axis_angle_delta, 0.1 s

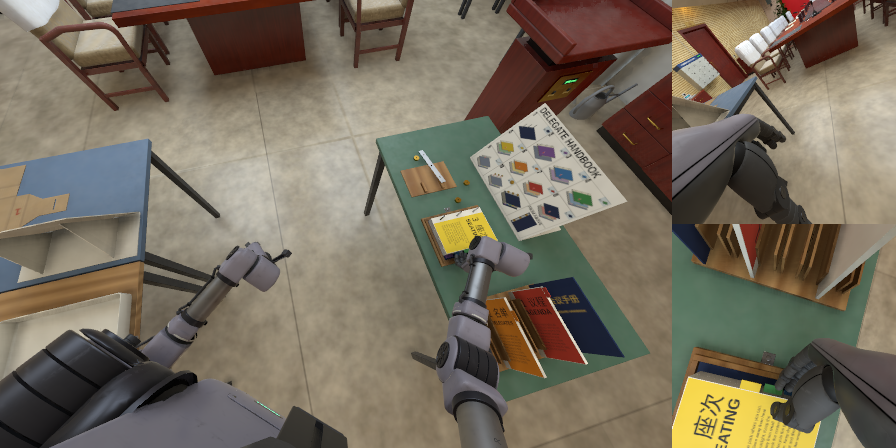R 633 -313 64, 74 24 -63, -60 -21 -77, 19, tips 15 31 124, 22 62 126, 5 69 125, -12 62 122, -32 68 108. L 289 339 75, 6 -2 -100, -31 -95 -1, 96, tips 15 12 123, 26 -105 124, 5 -106 125, -16 -106 122, -40 -102 103. Base. Camera 212 25 878, 35 17 -92, 43 -90 0

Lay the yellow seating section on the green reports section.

right position: -1.8 -0.8 3.3; rotation: -0.68 0.04 0.73 7.5; gripper: 1.7; thumb: 0.0 0.0 0.0; index: 0.0 0.0 0.0; middle: 0.0 -0.5 0.1; ring: 0.0 0.0 -0.1; little: 0.1 -0.4 0.1
left position: 0.1 0.0 0.0; rotation: 0.17 -0.97 -0.19 0.1
base: 0.0 0.0 0.0
